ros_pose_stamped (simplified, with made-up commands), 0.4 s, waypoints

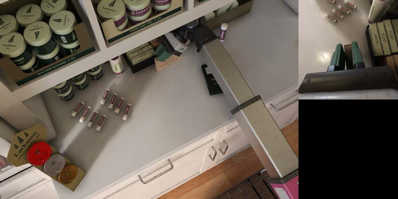R 911 148 1053, 1 78 -62, 100 -2 0, 19. Camera 291 435 2041, 43 -15 -89, -46 -88 -8
pose: {position: {x: 0.9114, y: 0.1482, z: 1.0526}, orientation: {x: -0.643, y: -0.631, z: -0.310, w: 0.306}}
gripper: {position: 0.0188}

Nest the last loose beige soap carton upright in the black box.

pose: {position: {x: 0.9338, y: 0.1492, z: 1.0530}, orientation: {x: -0.640, y: -0.633, z: -0.309, w: 0.306}}
gripper: {position: 0.0146}
